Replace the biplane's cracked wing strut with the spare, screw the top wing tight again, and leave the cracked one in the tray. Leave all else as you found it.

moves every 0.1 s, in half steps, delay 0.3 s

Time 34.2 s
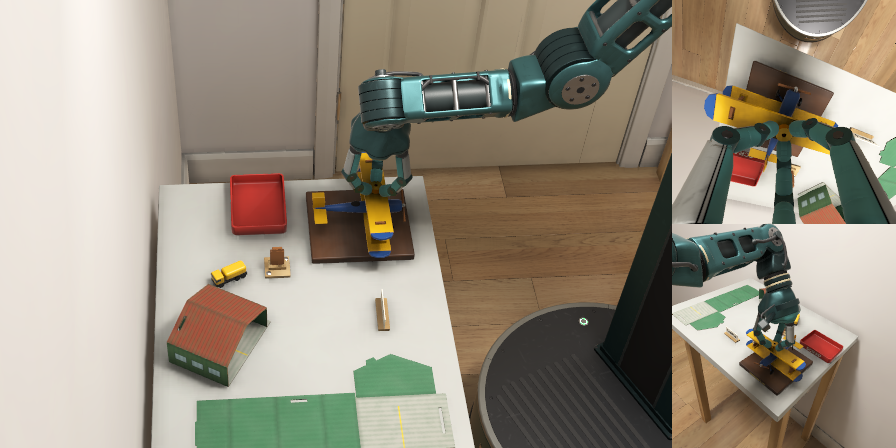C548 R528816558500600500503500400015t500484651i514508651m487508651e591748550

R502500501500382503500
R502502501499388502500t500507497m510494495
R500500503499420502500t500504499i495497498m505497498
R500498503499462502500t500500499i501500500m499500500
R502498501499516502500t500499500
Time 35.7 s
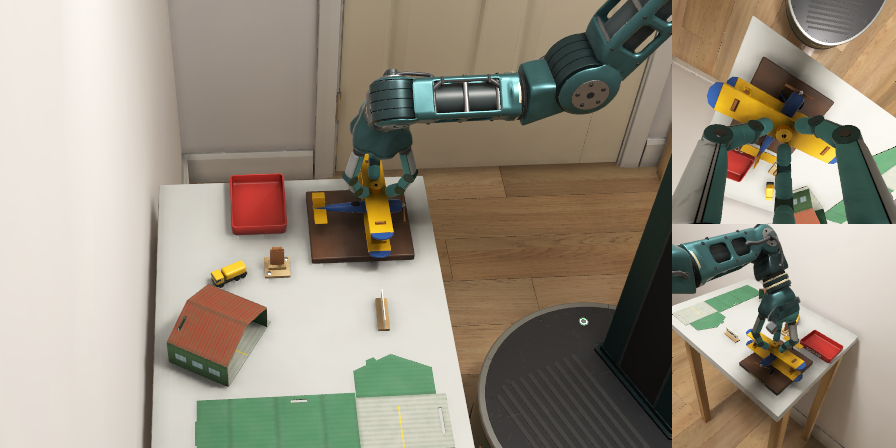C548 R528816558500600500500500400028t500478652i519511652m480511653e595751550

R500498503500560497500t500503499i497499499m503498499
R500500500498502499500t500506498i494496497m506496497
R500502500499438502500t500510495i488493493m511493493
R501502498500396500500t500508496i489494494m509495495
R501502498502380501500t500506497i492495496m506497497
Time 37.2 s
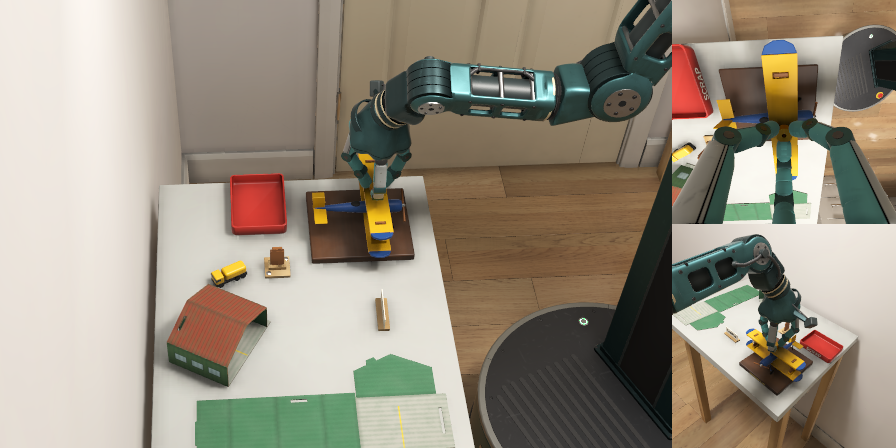C548 R528816558501600500593500462014t500485652i514508651m487508651e609758555

hold
Rt500506497i492495496m508496496
Rt500502499i497498499m503499499
R502498501500508500500t500499500i501500500m499500500
R502498501498542499500t500499500m499501500
R502498501498580499500t500498500i502501500m499501500
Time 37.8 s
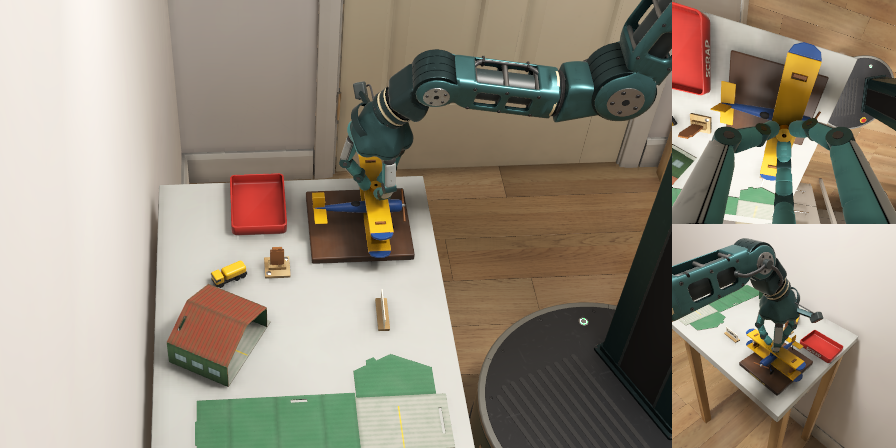C548 R528816558500600500598500482014t500485652i514508651m487508651e611758556

R500498500500606500500t500498500i502501500m498501500
R498500499502618501500t500494500i505503500m495503500
R497500497500624500500t500492500i506504501m492504500
R497500497500624500500t500499500i501501501m499500501
R497498500501622498500t500504500i498499501m503498501
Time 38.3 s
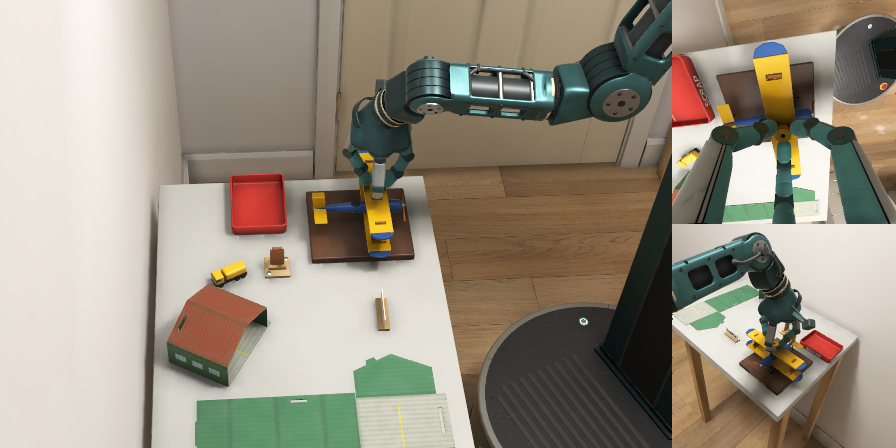C548 R529816558501600499578499438020t500481652i516509651m484509652e608757554

R497500500501622498500t500504500m508496500
R499500502500624500500t500504500i496498500m505497500
R500500500500622500500t500504500i496498500m504498500
R502498501501588498500t500504500i496498500
Rt500502499i497498498m504498498
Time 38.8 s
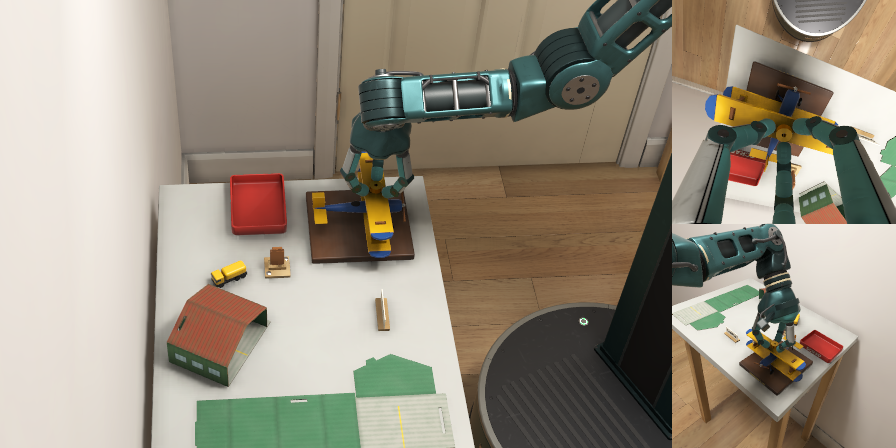C548 R528816558500600500480499402024t500480652i518510652m483510653e589747550

R500502500498474499500t500505497i493496496m509495495
R500502500497420500500t500509496i488493493m514492493
R501502498499386502500t500509496i487493493m513493493
R503500500502376501500
R502500501502378501500
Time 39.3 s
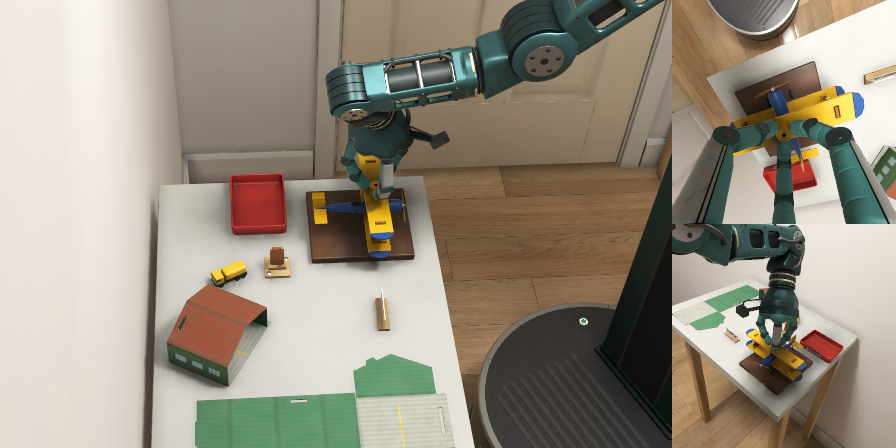C548 R528816558500600500433500426016t500483652i514508652m487508652e579738551

R502500501500378500500
R502500501500376500500
R502500501500376503500
R502500501500382503500
R502500501499388502500
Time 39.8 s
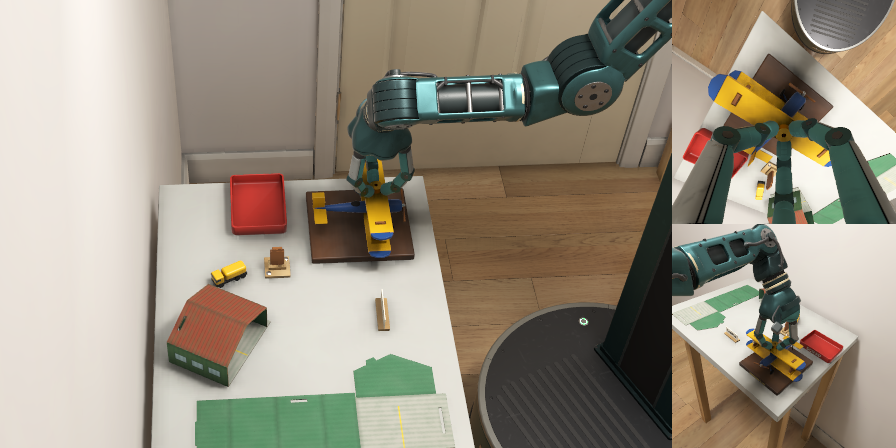C548 R528816558501600499532499405014t500484651i514508651m487507652e598752551

R500500503499410502500t500505498i494496497m507496497
R499498502499452502500t500501500i499500500m501500500
R499498502499504502500t500499500i501501500m499500500
R500498500500558500500t500498500i501501500
R500498500500594500500t500498499i502501499m499501499
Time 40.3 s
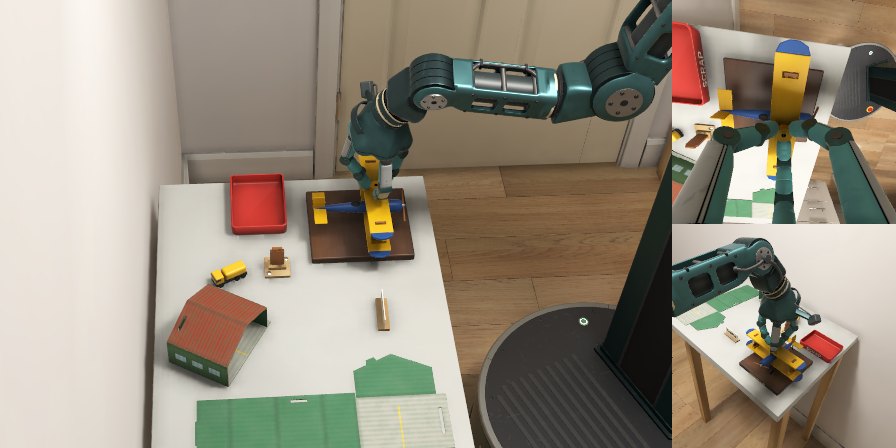C548 R528816558501600500597499475014t500484652i514508651m487507652e611758556

R498500499500612500500t500498500i503502500m499501499
R498500499500620500500t500492500i507504500m492505499
R497500500500624500500i507504501m492505500
R497500500500624500500t500503501i498499501m503498501
R498500499500622500500i497498501m504498501
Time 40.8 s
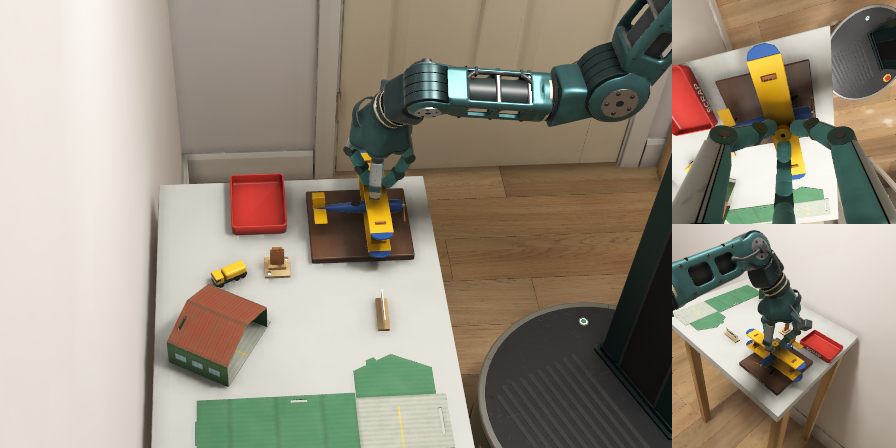C548 R528816558501600500573499431020t500481652i516509651m484509652e606757553

R498500499500622500500t500507500i497498500m506497500
R500500500501624498500t500504499i494496498m505497498
R500498503501612498500t500503500i497498500m503498500
R500498503501570498500t500502499i498499499m502499499
R502500501500514500500t500506497i495497497m506496496
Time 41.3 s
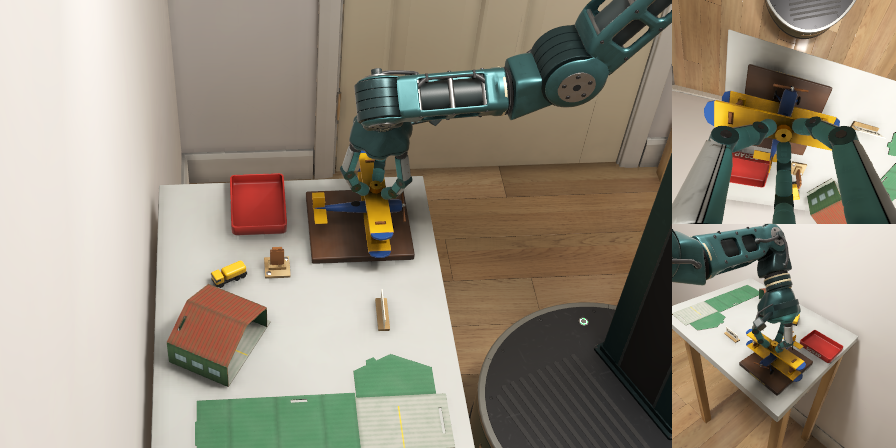C548 R528816558499600499461499408022t500482653i518510652m484509653e583742550

R500502500500450500500t500509496i490494494m511494494
R501502498500402500500
R501500498500380500500t500505498i493496497m507496497
R501500498500376500500t500506497i492495496m508496496
R501502498500376500500t500507496i491495495m510495495
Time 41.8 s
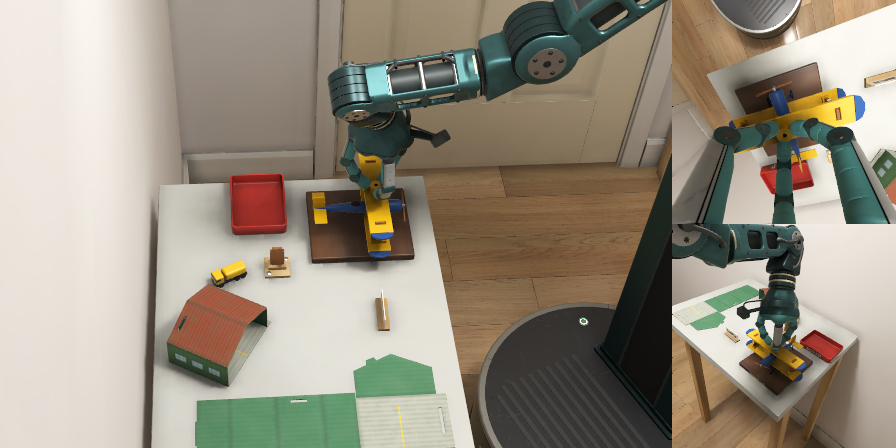C548 R528816558500600500438500422015t500484651i515508651m487508651e580740551

R503502500500376500500t500509496i489494494m511494494
R503500500499378502500
R503500500499378502500
R502500501500384503500i490494495
R502500501500392503500t500507496i492495495m509495495
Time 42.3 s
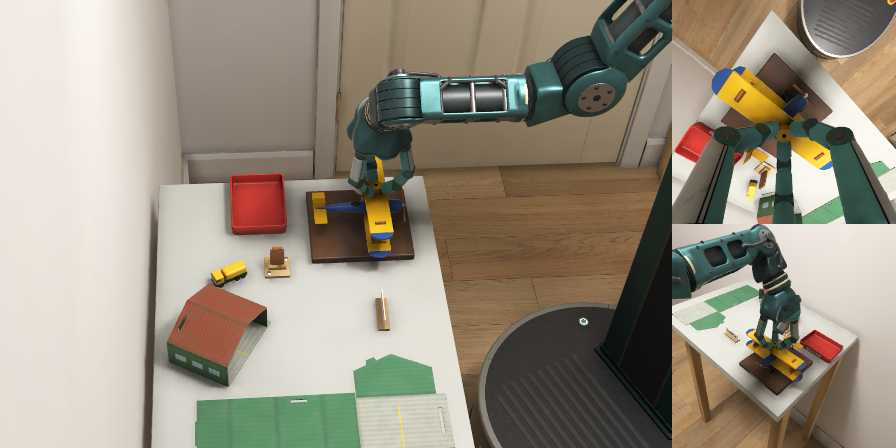C548 R528816558501600500540499408014t500485651i514508651m487508651e600753551

R502498501499426502500t500503498i496498498m504498498
R502498501499470502500t500499500i501500500m499500500
R502498501499528502500t500499500
R500498500498574499500t500498500i502501500m499501500
R500498500498604499500t500498500i502501500m499501500
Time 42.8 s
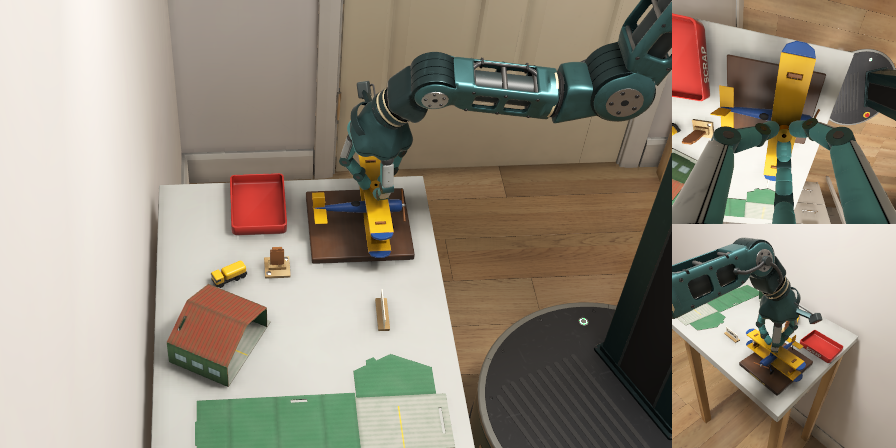C548 R528816558501600501598500478015t500484651i514508651m487508651e611758556

R498498499500616500500t500496500i504502500m496502500
R498500499502622501500t500492500i507504501m492504500
R497500497502624501500
R497500500500624500500t500504501i498499502m503498501
R497500500500622500500t500509501i493496501
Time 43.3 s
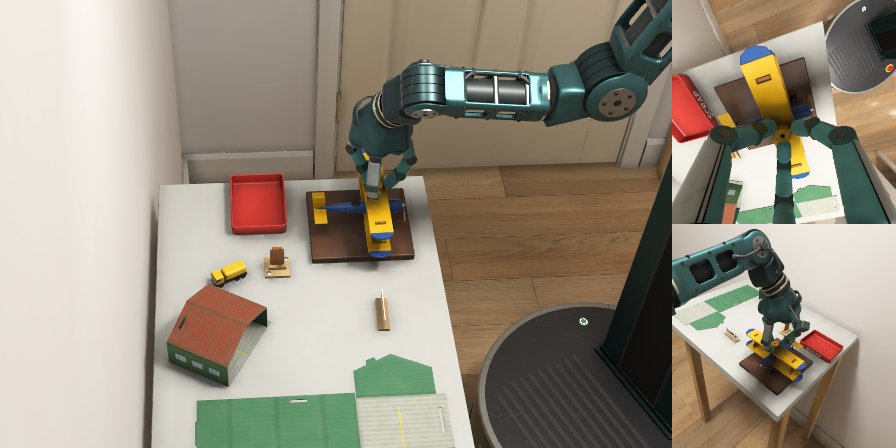C548 R529815558501600499566499425022t500480652i517510651m483510652e605756553

R500500500500624500500t500501500i498499500m502499500
R500500500501624498500t500505498i492495497m508495497
R500500503500596497500t500504500i496498500m504498500
R500498503500550497500t500505499i496497499m504498499
R500500500500488500500t500506497i492495496m507496496
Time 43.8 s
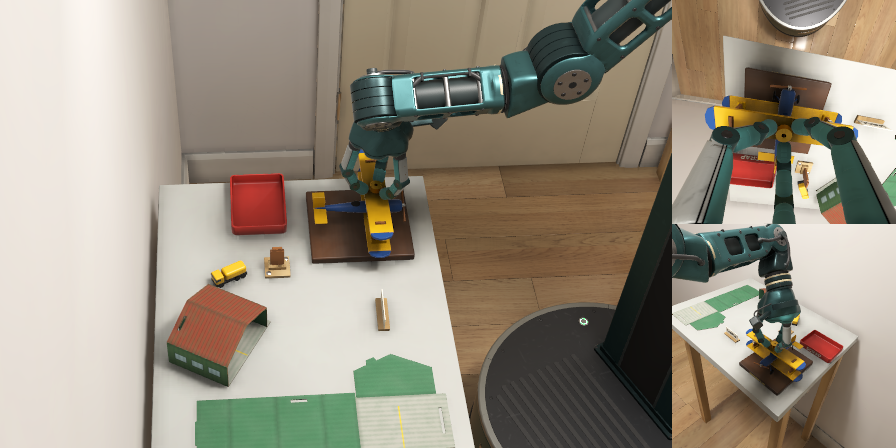C548 R528816558499600500463499407022t500481653i517510653m483510653e586745550

R500502500499428502500t500509495i487492492m512493493
R500502500499390502500
R500500500500378500500t500507497i489494494m509495495
R500500500502376501500t500508496i488493493m510495494
R500500500502376501500
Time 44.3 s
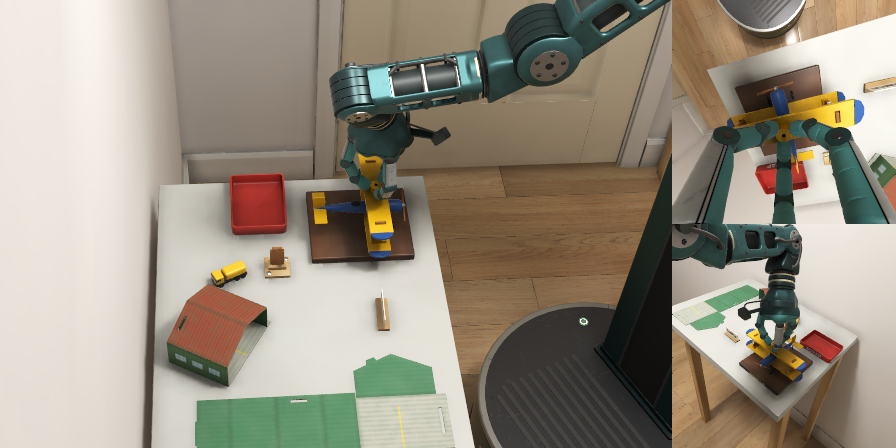C548 R528816558500600499444499417015t500484651i514508652m487508651e582741551

R502500501502376501500
R502500501500376500500m510495495
R502500501500380500500
R500500500499388502500
R500500500500404503500
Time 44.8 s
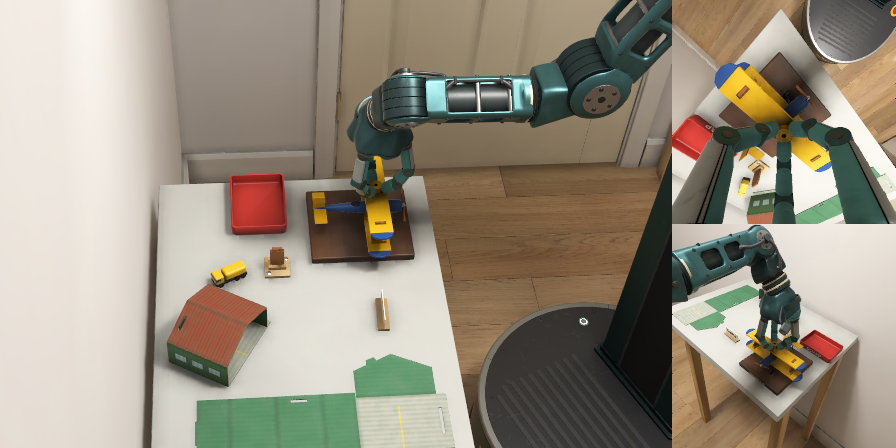C548 R528816558501600500548499412014t500484651i513508651m487508651e602754552

R500500500500444503500
R499500502500480500500
Rt500505498i491496495m508496496
Rt500504498i492496496m507497496
Rt500503499i495497498m505498498
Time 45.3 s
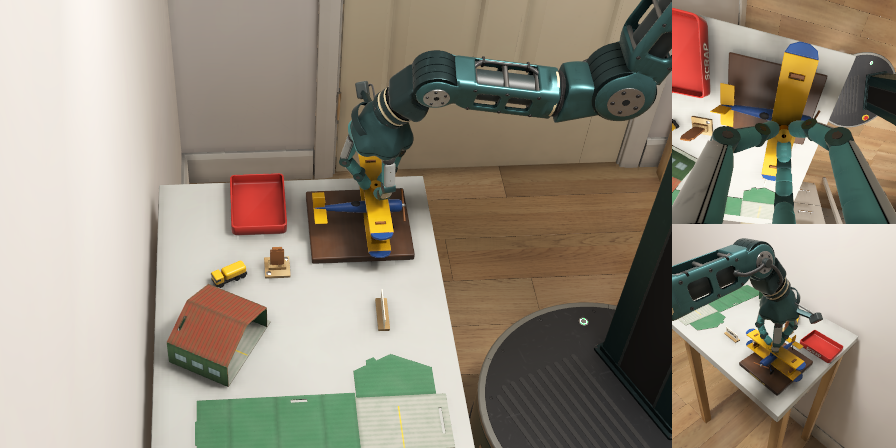C548 R528816558500600500598500480014t500484651i513508651m487508651e612758556

R500498500t500501500i498499500m501499500
R500498500500512500500t500499500i501500500m499500500
R500498500500550500500
R500498500500588500500t500498499i501501499m499501499
R501498498500610500500t500498500i502501500m498501500
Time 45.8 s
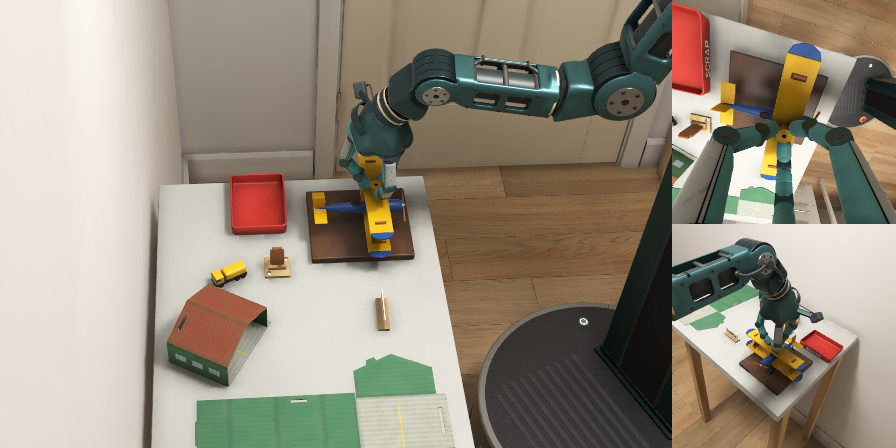C548 R528816558500600500598500481016t500484652i514508652m486508651e611758556

R500500500500620500500t500493500i507504500m494504500
R498500499500622500500t500493501i507504501m493504501
R497500500500622500500t500501501i499500501m500500501
R497500500500622500500i497498501m504498501
R498500499501624498500m508495500
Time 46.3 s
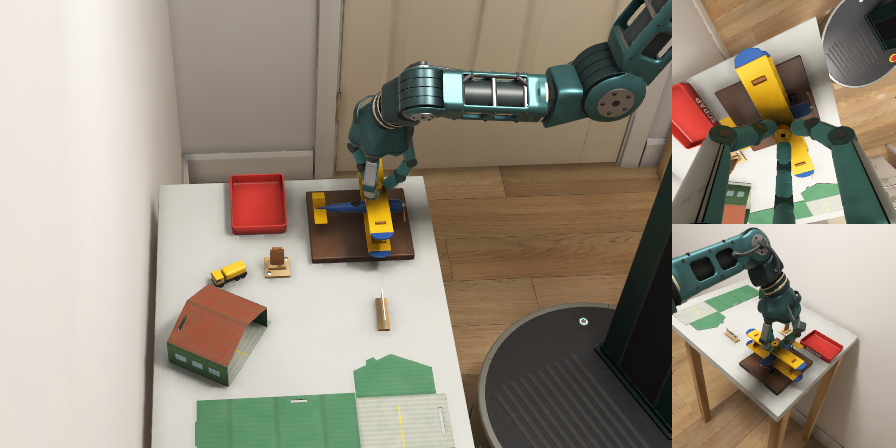C548 R528815558500600499559499420023t500480651i517510652m482510651e604756553

R498500499501624498500t500505500i495497500m504498500
R500500500500618500500t500501500i498499500m501500500
R500500503500578500500t500504498i494497497m504498497
R502500501498528499500t500508496i490494494m509495495
R500500500498462499500t500510496i488493494m512493494
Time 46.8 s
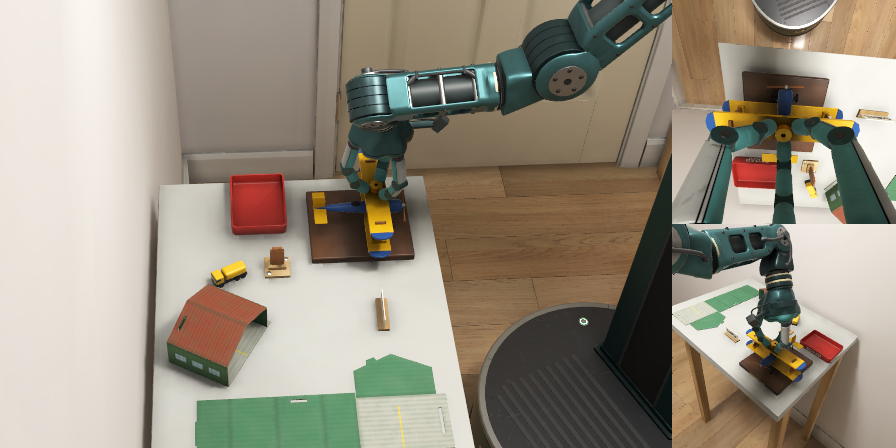C548 R528816558499600500455500411020t500481652i517510653m485509652e584743550

R500500500500410500500t500507498i491495496m508495497
R500500500500382500500
R501500498502378501500t500507497i489494495m509495496
R502502501502376501500t500509496i488493494m510494495
R502502501500376500500t500510495i487492492m512493493
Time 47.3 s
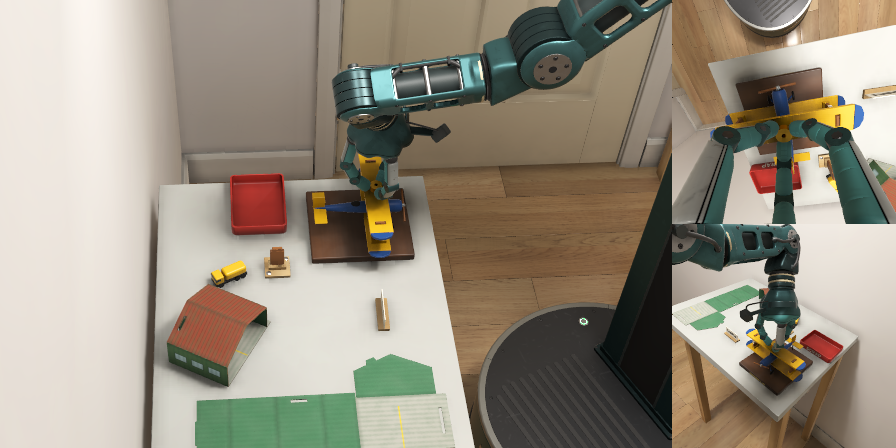C548 R528816558500600499461499408015t500484652i514508652m487508651e587745550

R502500501500378500500
R502500501500378500500i487493493
R502500501500384500500
R502500501499390502500t500509496i488493494m511494494
R500500500500420503500t500504498i494497497m506497497
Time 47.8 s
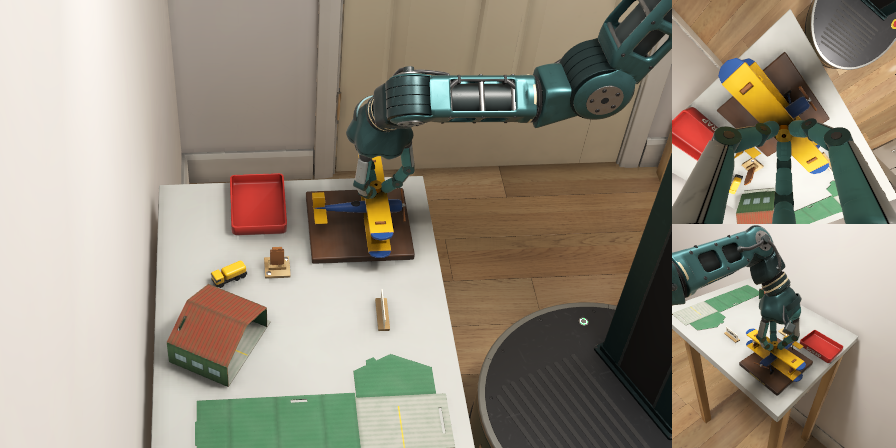C548 R528816558501600499556499417014t500484652i513508652m487508651e603755552

R499498502499460502500t500499500i500500499m500500501
R500498500498516499500i501500500m499500500
R500498500498566499500t500498500i501501500m499501500
R500500500500600500500t500498500i502501500m499501499
R500500500500614500500t500497500i503502500m498501499
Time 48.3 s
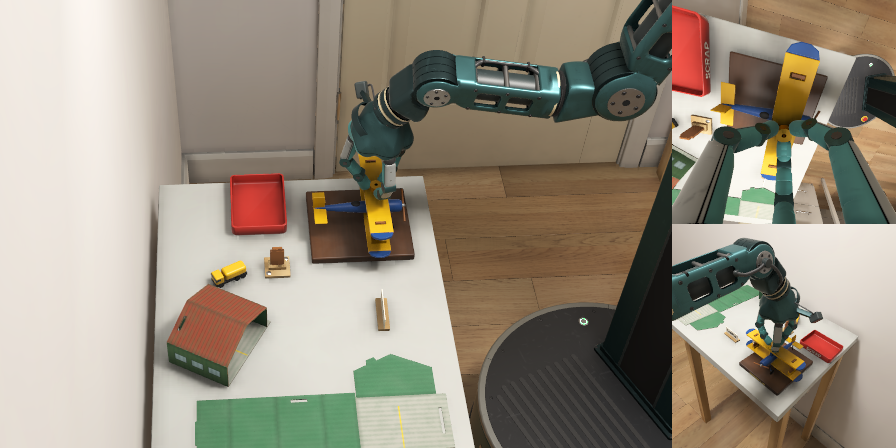C548 R528815558500600500598500480017t500483652i514508652m485508653e611758556

R498500499500620500500t500492500i508504500m492505500
R498500499500624500500
R498500499501624498500t500504501i497498501m502499501
R498500499501624498500t500506500i496498500m505497500
R498500499501622498500t500505500i497498500m506496500
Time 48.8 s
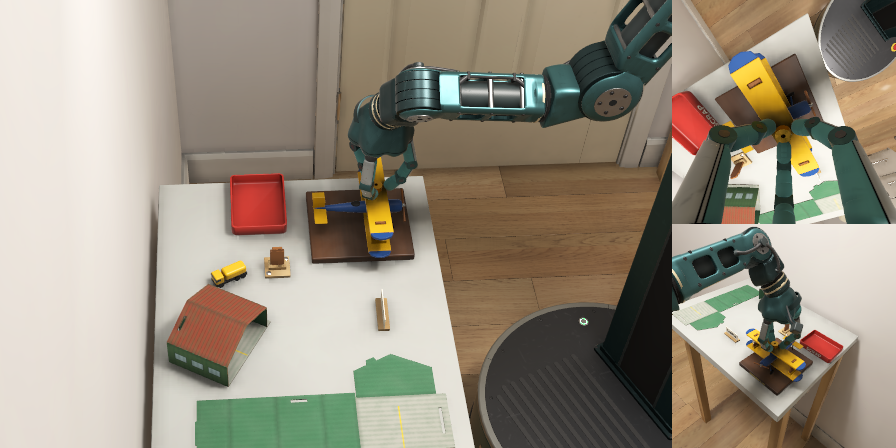C548 R528815558500600499543499410029t500477652i520511652m480511652e599753551

R499500502500622500500t500504498i494497498m505497498
R500498503500604500500t500501500i499500500m501500500
R500498503501560498500
R500500500498502499500t500503499i496498498m505497498
R500502500498440499500t500508497i490494495m511494495
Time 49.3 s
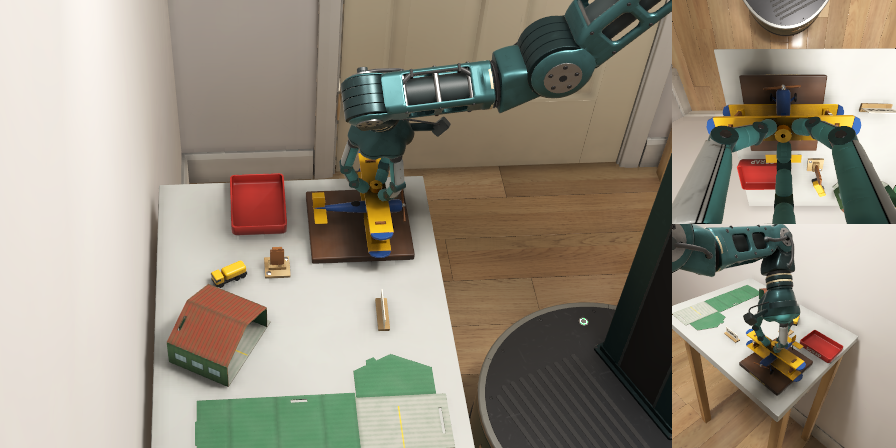C548 R528816558499600500439500420019t500482652i516509652m485509652e580739551

R501504498500396500500t500509496i489493494m511493494
R501502498502378501500t500506497i492495496m507496496
R503500500502376501500t500507497i491495496m508495496
R502500501500376500500t500508496i490494495m510494495
R502500501500376500500i489494494m511494494
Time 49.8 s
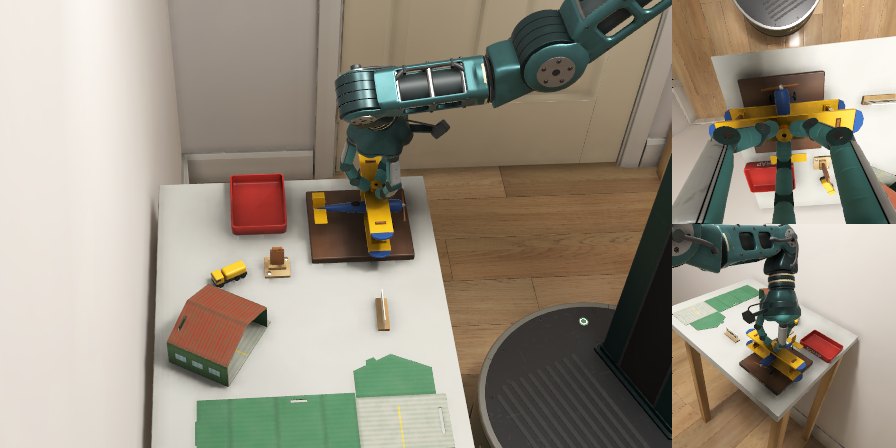C548 R528816558500600500469500405015t500484651i514508651m487507651e589746550

R502500501499378502500t500508496
R502500501499380502500
R502500501499384502500
R502500501500396503500t500506497i492495496m508495496
R500498503499436504500t500502499i497498499m503498499
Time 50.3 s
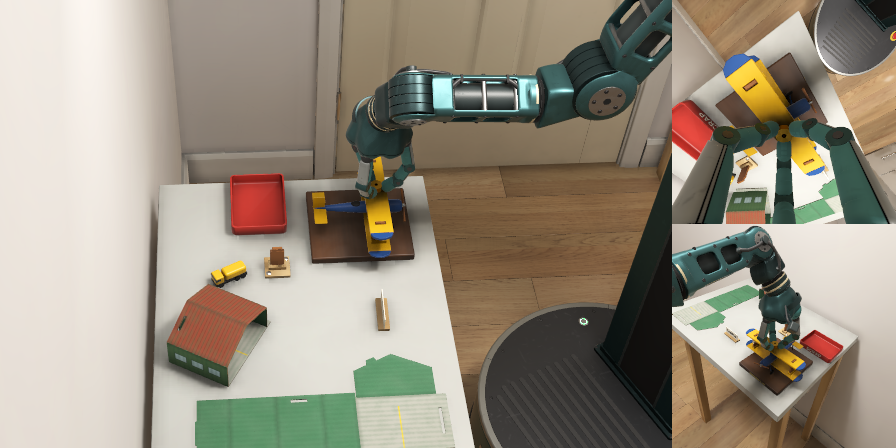C548 R528816558501600500562499422014t500484651i514508651m487507651e604755553

R499498502499480502500t500499500i501500500m499500500
R500498500497538500500t500499500i501501500
R500498500500582500500t500498500i502501500m499501500
R500498500500608500500t500498500i502501500m498501500
R498500499500618500500t500494500i505503500m495503500
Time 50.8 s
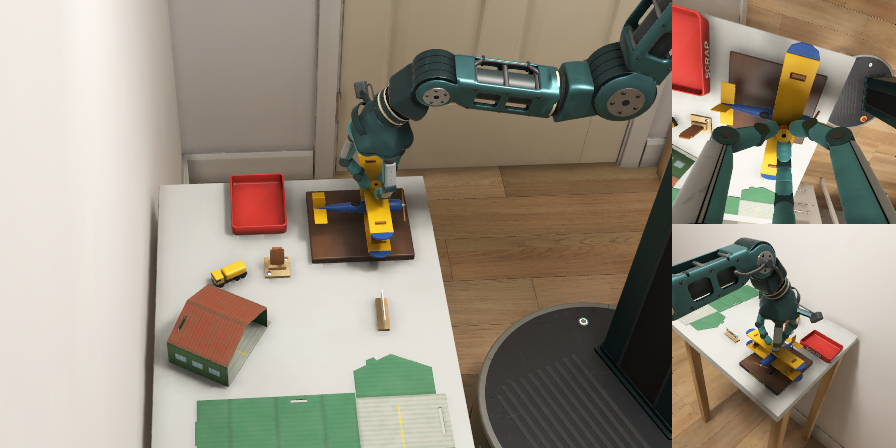C548 R528816558501600500597499477017t500483651i515508651m485508652e611758556

R498500499500622500500t500493501i506504501m492504500
R497500500502624501500t500499501i501501501m499501501
R497498500500624500500t500504501i498499501m503498501
R498500499500622500500t500505500m503498500
R498500499500622500500t500505500i496498500m505497500
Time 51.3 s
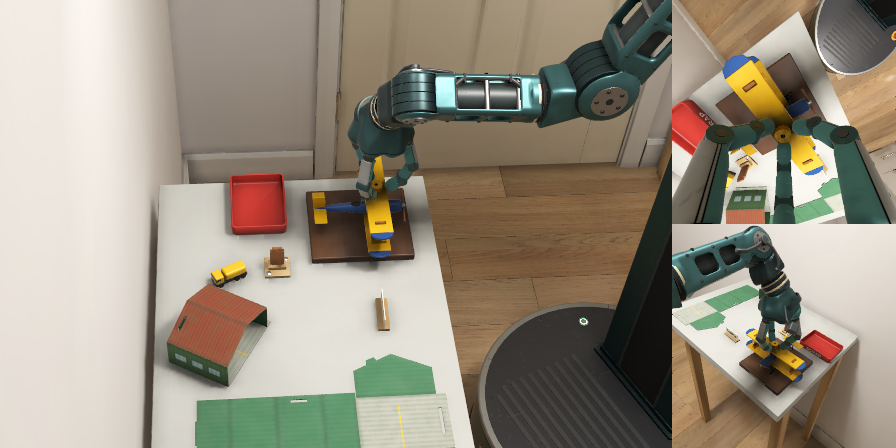C548 R528816558500600499545499410028t500477652i519511651m481511652e601754552

R499500502501622498500t500505500i496497500m505497500
R500498503500588497500t500502499i498499499m502499499
R502500501500540497500t500505498i494497497m505497497
R500502500500474500500t500508496i490494494m509495494
R498502499499418502500t500509495i487493493m512493493
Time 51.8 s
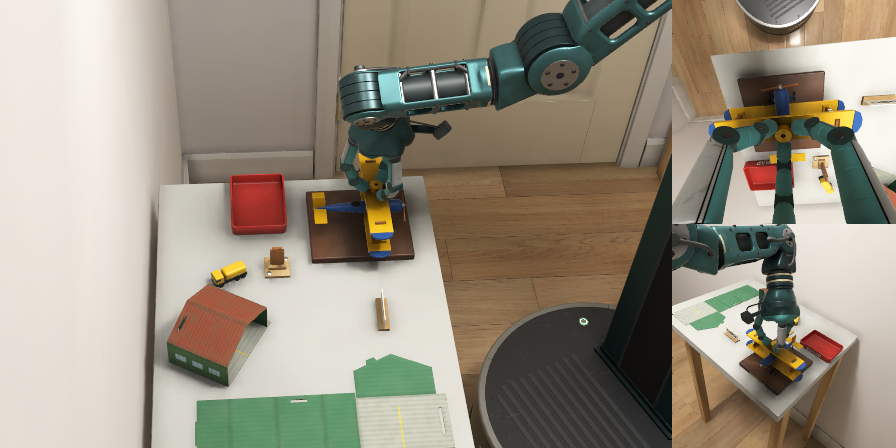C548 R528816558499600500441499420019t500482653i516509653m485509653e581740551

R501500498499386502500
R501500498500378500500m510494495
R500500500502378501500i489494494
R500500500502376501500
R503500500502376501500
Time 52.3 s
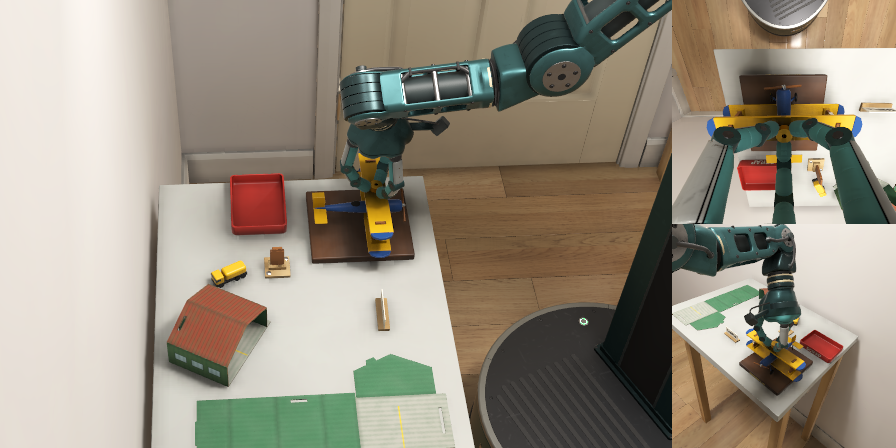C548 R528816558500600499478499403014t500484651i514508651m487508651e590748550

R502500501500378500500
R502500501500382500500
R502500501499388502500
R502500501499410502500
R499500502499452502500
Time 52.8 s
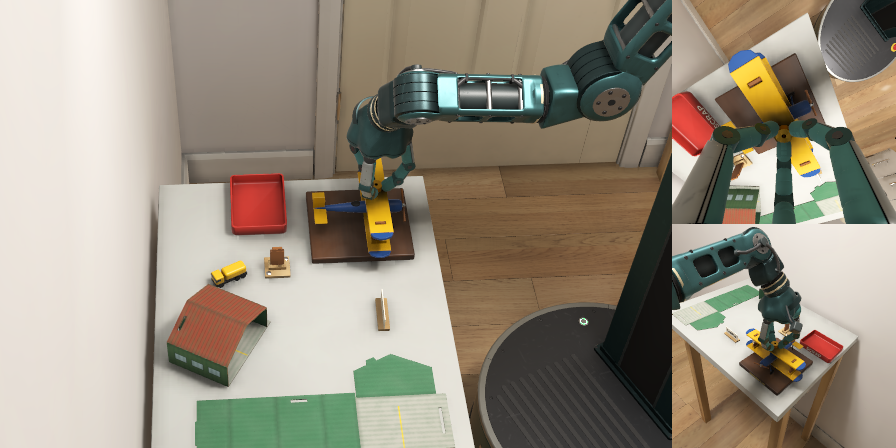C548 R528816558501600500576499435014t500484651i514508651m487508651e608757554

hold
hold
R500498500500500500500t500506498i491495496m508495496
R500496500500508500500t500502499i497498498m503498498
R502496501500542500500t500499500i501500500m499500500
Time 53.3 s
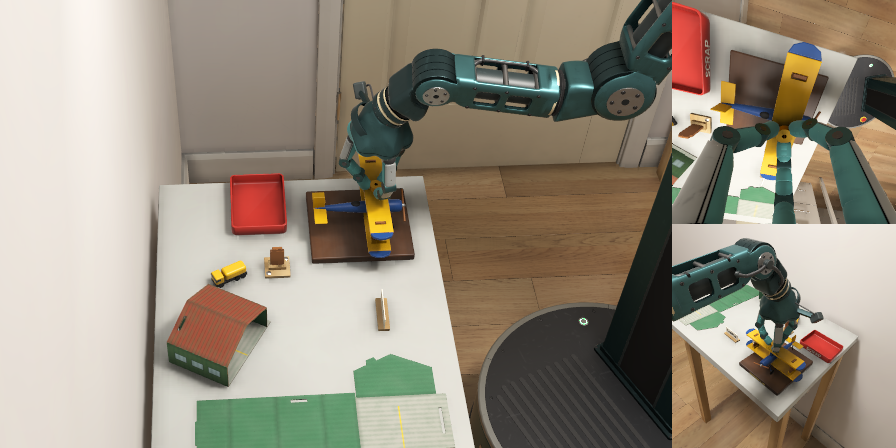C548 R528816558500600500598500481014t500485651i514508651m487508651e611758556

R502498501500582500500
R500498500500608500500t500499500i501501500m499501500
R498500499501618498500t500498500i502501500m499501500
R498500499500622500500t500495500i505503500m495503500
R498500499500622500500t500497501i502501501m498501501
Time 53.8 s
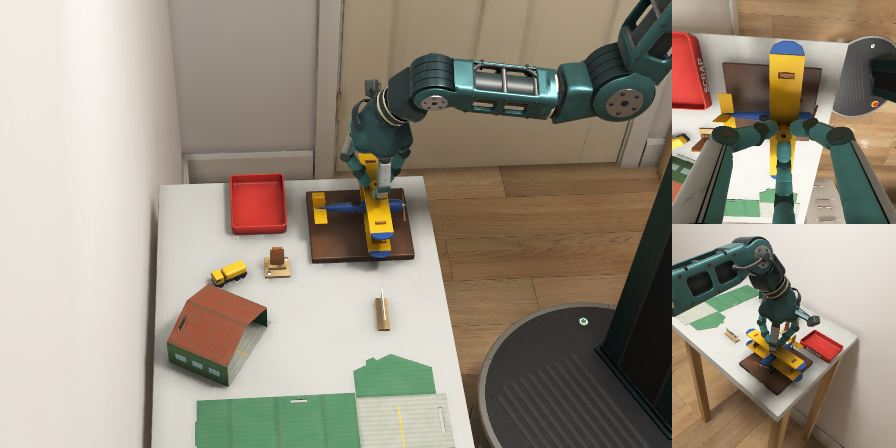C548 R528815558500600500589500454018t500483652i515508651m485509652e610758555

R499500502500622500500t500503501i498499501m503498501
R497500500501624498500t500504501i497499501m503498501
R500500500501624498500t500505500i496498500m505497500
R500498500500622500500t500503499i496498499m504497498
R502500501500588500500t500507497i491495496m509495495
